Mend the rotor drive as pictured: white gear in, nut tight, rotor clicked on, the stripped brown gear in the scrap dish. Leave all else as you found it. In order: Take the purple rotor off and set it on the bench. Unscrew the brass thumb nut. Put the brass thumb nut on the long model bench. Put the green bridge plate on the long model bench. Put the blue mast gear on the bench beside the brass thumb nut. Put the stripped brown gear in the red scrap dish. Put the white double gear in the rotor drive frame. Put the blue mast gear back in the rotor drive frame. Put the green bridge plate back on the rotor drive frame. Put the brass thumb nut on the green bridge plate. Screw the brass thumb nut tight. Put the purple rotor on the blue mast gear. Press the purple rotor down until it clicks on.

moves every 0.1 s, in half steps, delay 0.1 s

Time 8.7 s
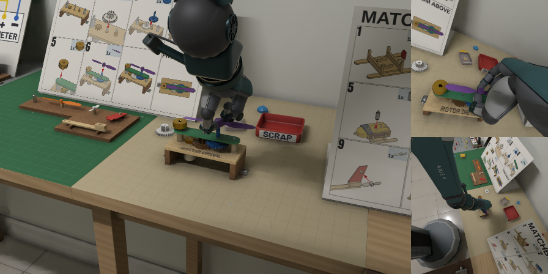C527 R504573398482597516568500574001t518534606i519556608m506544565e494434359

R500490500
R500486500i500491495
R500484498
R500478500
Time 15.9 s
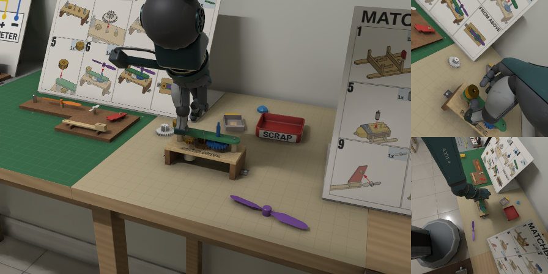C527 R493575404500600500531500595018t517523607i517569607m506544575e484436363

R433500505500484500500t500501500i500501501
R455500537498488500500i500498500
R494502548
R542500527500508500500
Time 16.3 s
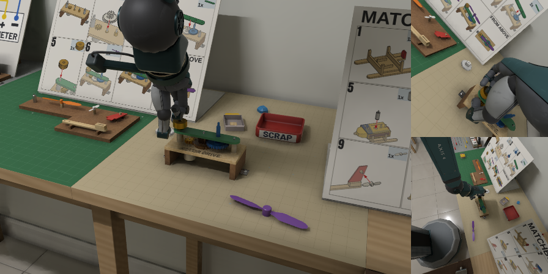C527 R484576404500600500524500597017t517525606i517571608m506544575e479435365

R565500491500514500500
R545498463502512500500t497501499
R505498456502504500500t496504498
R458500473500492500500t499501499
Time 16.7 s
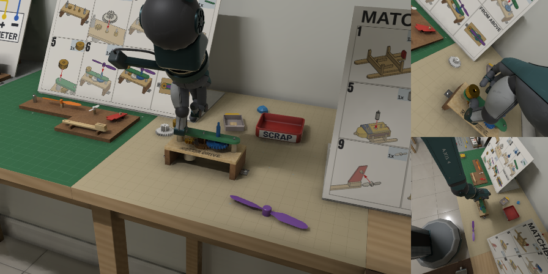C527 R493576404500600500531500595018t518523607i517569608m506544575e484436363

R433500507500484500500
R455500537498488500500
R496500548498496500500i501495498
R542498527500508500500i500499499
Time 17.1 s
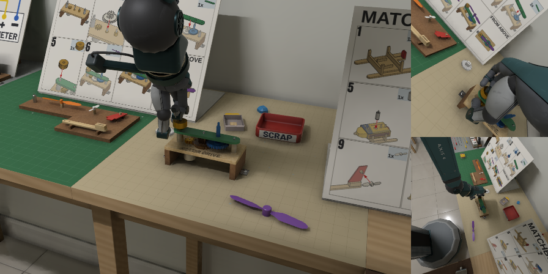C527 R484576404500600500524500597017t517524606i517570608m506544575e479436365

R565500493500514500500
R545500463502512500500t497502500
R505498458502504500500t496503499
R458502473500492500500
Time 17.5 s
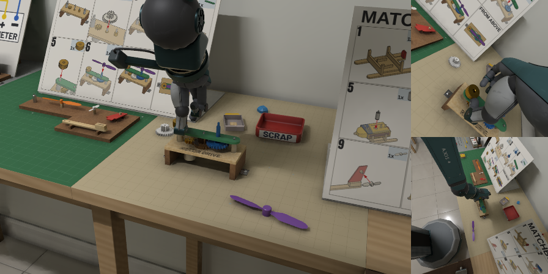C527 R493575404500600500531500595018t518523607i517569607m506544575e484436363

R433500507500484500500
R455502535i500498500
R496502546
R542498527500508500500i500499500
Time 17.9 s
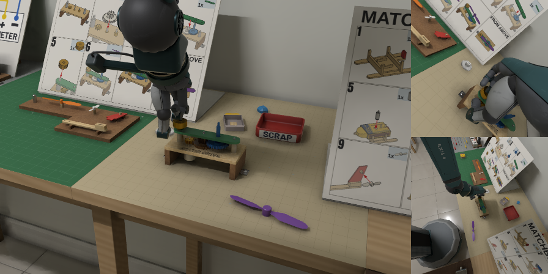C527 R484576404500600500524500597017t517524606i517570608m506544575e479436365

R565498493500514500500
R545498465500512500500
R505498458500504500500
R458502473500492500500
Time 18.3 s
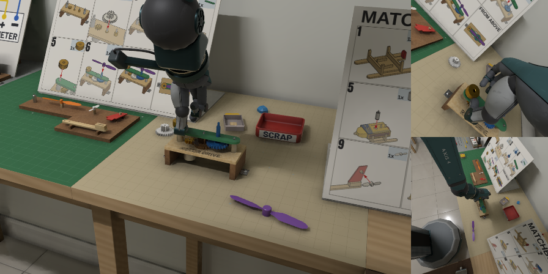C527 R493575404500600500531500595018t517524607i517569608m506544575e484436363

R433500505500484500500
R455500537
R494500548
R542500527500508500500
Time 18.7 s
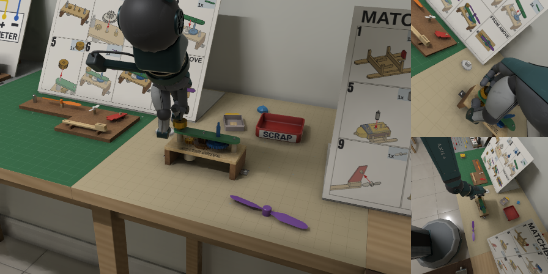C527 R484576404500600500524500597018t517524606i517570608m506544575e479435365

R567500491500514500500
R545498463502512500500
R505498458502504500500
R458502473500492500500
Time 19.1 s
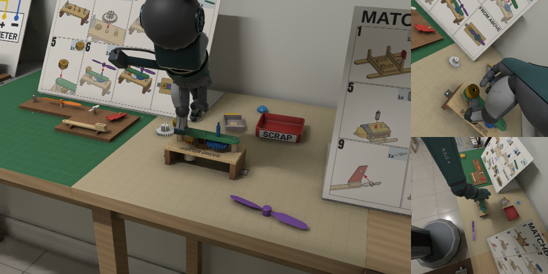C527 R493575404500600500531500595018t517524607i517569608m506544575e484436363

R433500507500484500500
R455500537498488500500
R494502548i501495499
R542500527500508500500i500499500
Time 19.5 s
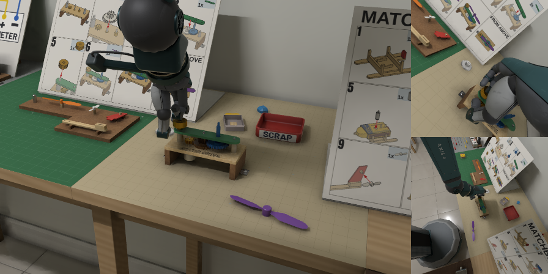C527 R484576404500600500524500597017t517524606i517570608m506544575e479435365

R566500497500514500500
R553498488502512500500
hold
hold
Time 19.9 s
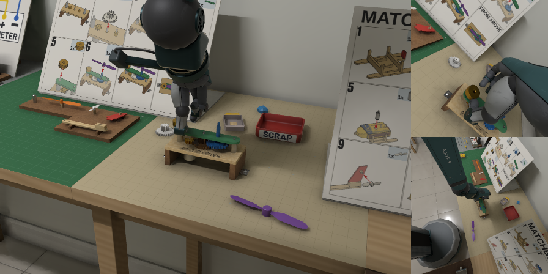C527 R494576406500600500531500595018t517523607i517569608m506544575e484436363

hold
R500498498
hold
R504500500
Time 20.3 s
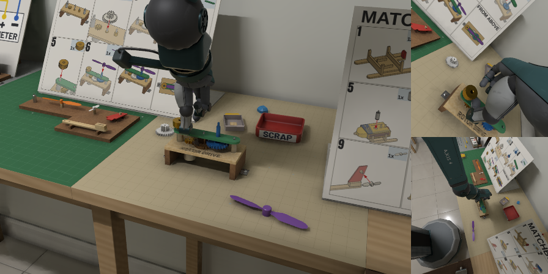C527 R494576406500600500531500595017t516524606i517569608m506544575e484436363

hold
hold
R500498498500500500500
hold
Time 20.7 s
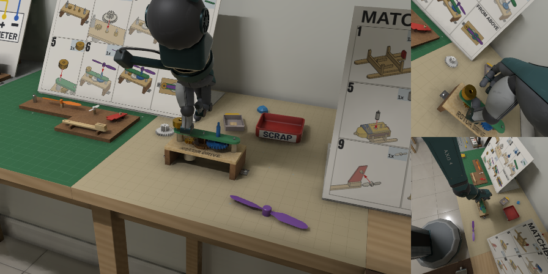C527 R494576406500600500531500595017t516524606i517569608m506544575e484436363

hold
R492500473
R482500452
R454500470500492500500
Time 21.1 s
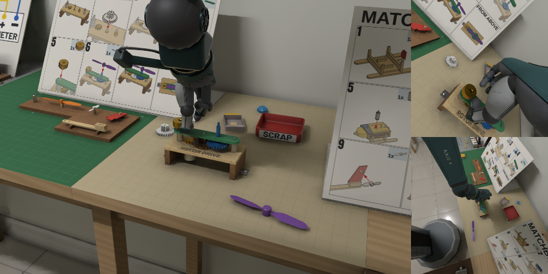C527 R494575404500600500531500595017t516524606i517569608m506544575e484436363

R435500507500484500500
R455502539
R492502548i501495498
R540500529500506500500
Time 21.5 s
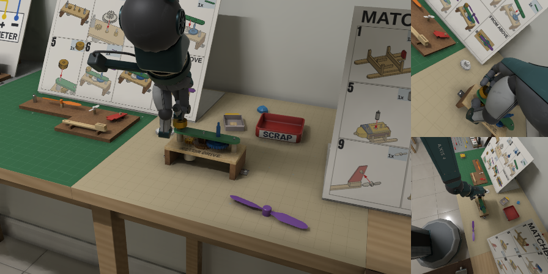C527 R485576404500600500525500597018t516524606i517571608m506544575e479435365

R565500493500514500500
R547498464500512500500
R505498456t497504499
R458500473500492500500
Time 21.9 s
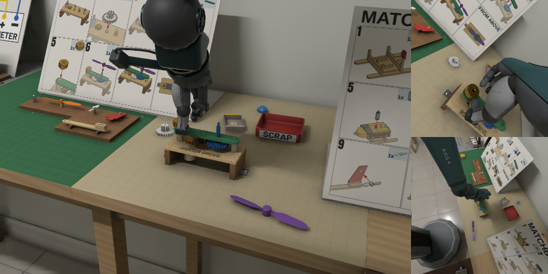C527 R494575404500600500531500595018t517523607i517569607m506544575e484436363

R433500505500486500500
R455502537500488500500t501500500
R494502548500496500500
R542498527500506500500i500499500
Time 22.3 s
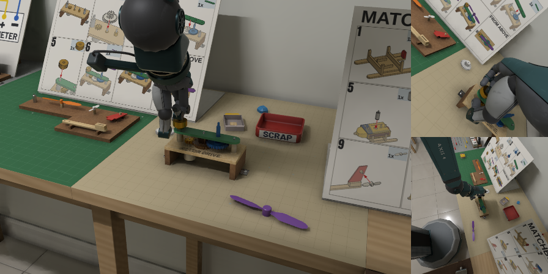C527 R485576404500600500525500597017t516525606i517570607m506544575e479435365

R565500493500514500500
R545498463502512500500t497502500
R505498456t495503498
R458502473498492500500t498501499
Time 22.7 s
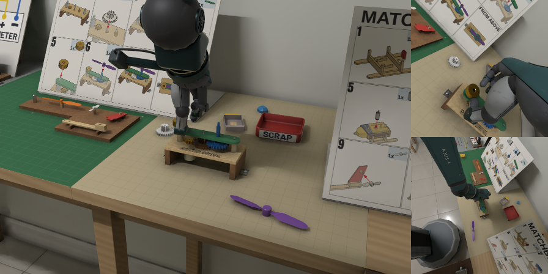C527 R493575404500600500531499595018t518523607i517569607m506544575e484436363

R435500507498484500500
R455500537
R494502548t501500501i501495499
R542500527500508500500
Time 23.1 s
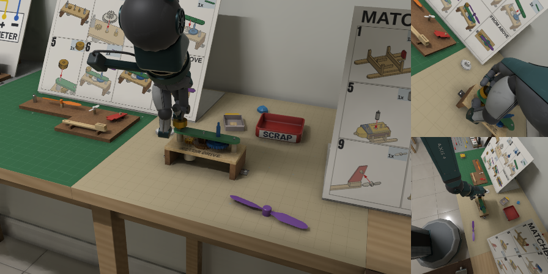C527 R485576404500600500524500597017t516525606i517570608m506544575e479435365

R565500493500514500500
R545498463502512500500t497502499
R506498454502504500500t496505498i500501500
R458500473500492500500t499502499
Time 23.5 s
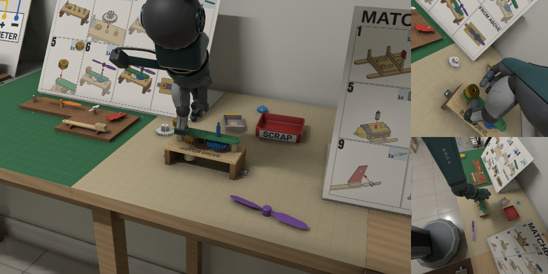C527 R493575404500600500531500595018t518523607i517569608m506544575e484436363

R433500507500484500500
R455502537
R496502546t500499500i501495498
R542498527500506500500i500498499
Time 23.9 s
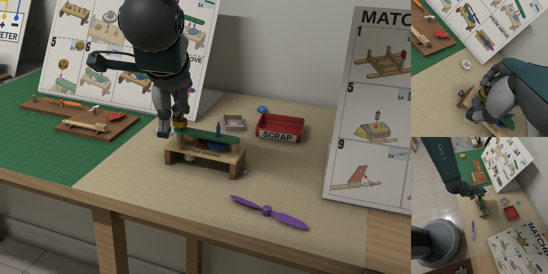C527 R485576404500600500525500597017t517525606i517571608m506544575e479435365

R565498493500514500500i500499500
R545498465502512500500t497502500
R505500456t496503499
R458502473498492500500t499501500
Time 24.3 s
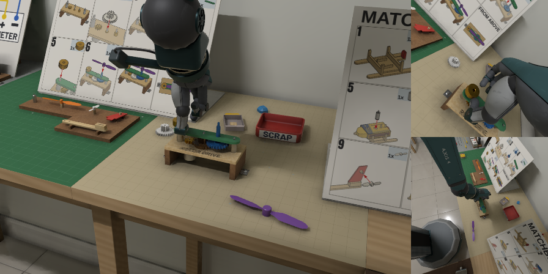C527 R493575404500600501531499595018t518523607i517569607m506544575e484436363

R435500507498484500500
R455500537
R494500546500496500500
R542498527500506500500
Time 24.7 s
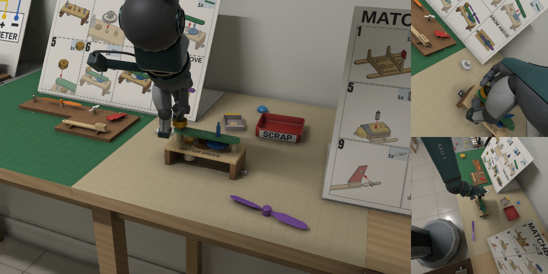C527 R485576404500600500525500597017t517524607i517570608m506544575e479435365

R565500493500514500500
R545498463502512500500
R505500456t496503498
R458502473500492500500t499501499
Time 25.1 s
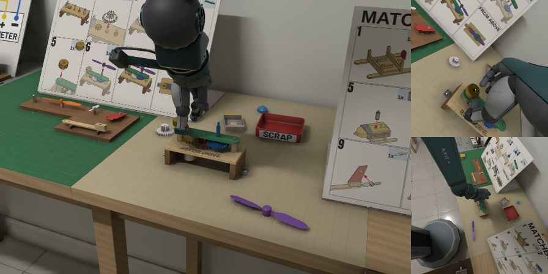C527 R493575404500600500531500595018t517523607i517569608m506544575e484435363

R433500507500484500500
R455500537
R494502546
R542500527500508500500
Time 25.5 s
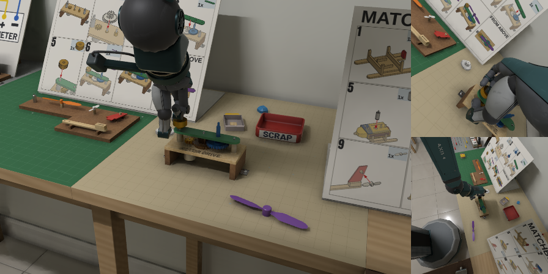C527 R485576404500600500524500597017t516524606i517570608m506544575e479435365

R566500497500514500500
R553498492502512500500t497501500
R524498504t497503499
R504500500
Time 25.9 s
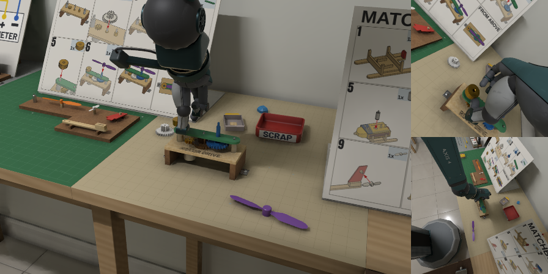C527 R494575406500600500531500595018t517524607i517569608m506544575e484436363

R500498498
Rt501500500
hold
R497500486
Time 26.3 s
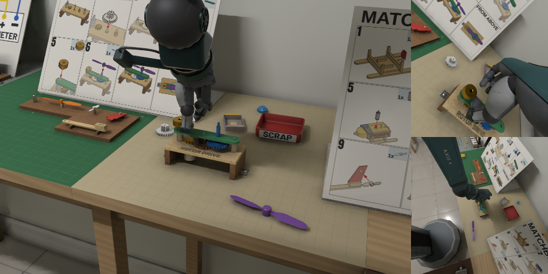C527 R494575406500600500531500595016t516525606i517569608m506544575e484436363

R487500461
R467500459500496500500
R441500489500488500500
R444500526500486500500
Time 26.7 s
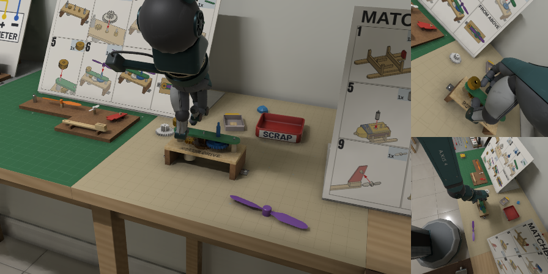C527 R491575400500600500530500595017t517525606i517569608m506544575e484435363

R470502546
R519500542500502500500
R559500511500512500500
R558500474500514500500
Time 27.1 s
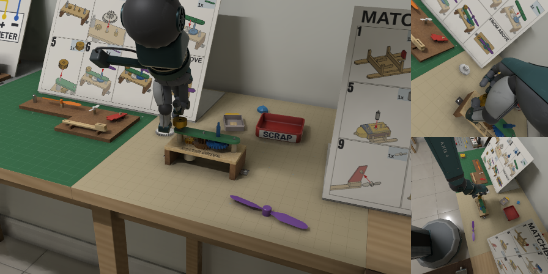C527 R486575407500600500525500597017t517525606i517569608m506544575e479436365

R527498458t495502499
R479502462498498500500
R441500489500488500500t499500500
R444498524500486500500
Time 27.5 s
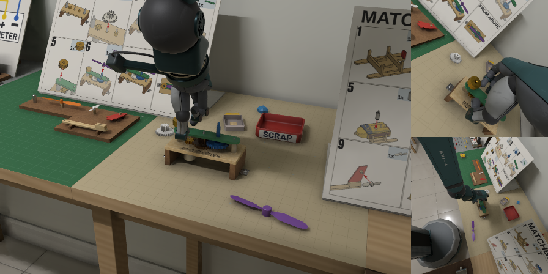C527 R491576400500600500530500595017t517524606i517569608m506544575e484435363

R473502544
R521500542500502500500
R559500511500512500500
R560498483500514500500
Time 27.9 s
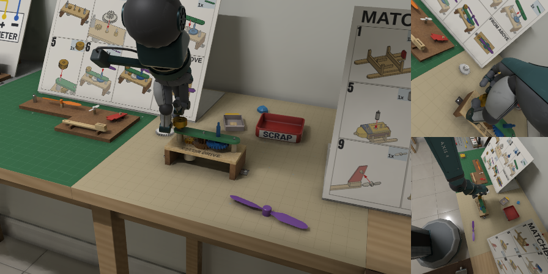C527 R487576407500600500525500597017t517524606i517569608m506544575e479436365

R534496479
R495502482500500500500t499502499
R470500494500494500500t500501500
R468498503500492500500
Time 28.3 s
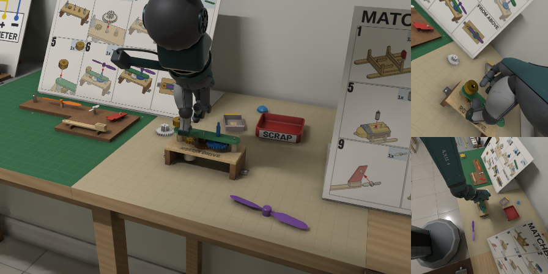C527 R493575403500600500531500595017t517524606i517569608m506544575e484435363

hold
hold
hold
Rt501505500i501495500
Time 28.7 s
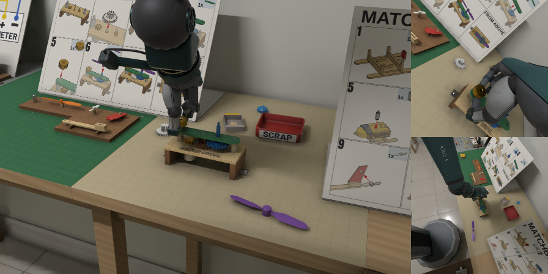C527 R489575404500600500528500596017t517525607i517569608m506544575e482435364

hold
Ri501495500
Ri500495500
Rt500499499i500498499m500500499
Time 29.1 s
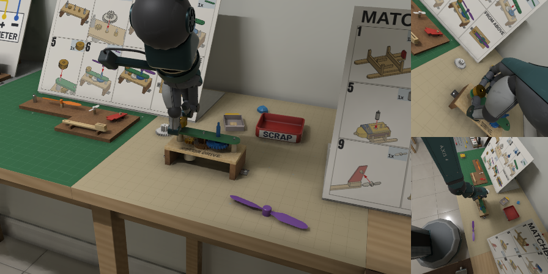C527 R489575404500600500528500596011t517528607i518565608m506544575e482435364

Rt500501498i500496498m500500497
Rt500505497i501495497
Rm500500497
Rt500507498i501493497m500500497
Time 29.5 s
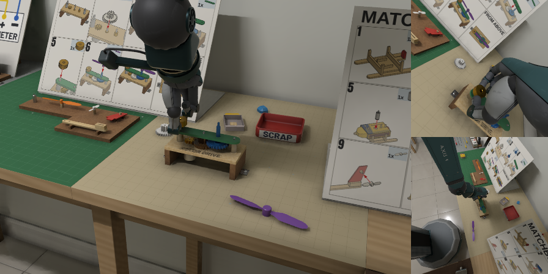C527 R489575404500600500528500596009t517529605i518563607m506544572e481435364

R500498500m500500497
R500496500m500500497
R500496500t501506498m500500497
R500496500t501504498i501494498m500500497
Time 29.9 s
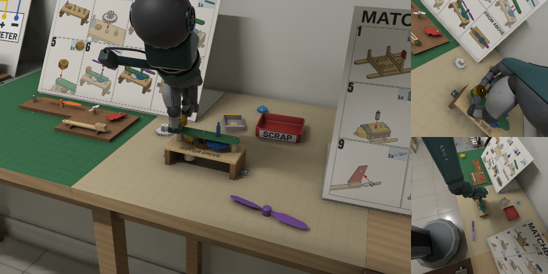C527 R489575404500600500528500596008t517530606i518563607m506544568e481435364

R500496500t501502499i501496499m500500497
R500496500t500501499m500500497
hold
hold
